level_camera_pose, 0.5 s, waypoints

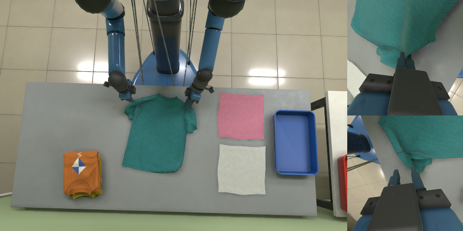R -213 1356 334, 14 99 -9, -4 -9 -100, 33. L 81 1416 296, -34 78 -53, -6 54 84, 6. Base. Camera 1452, 1 99 17, 100 -1 0
R447839334514599491496491400033 L520854324466578447494554584006 B500500500

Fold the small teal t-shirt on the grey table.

R452842334508600495506494400036 L520854324466578447494554584004
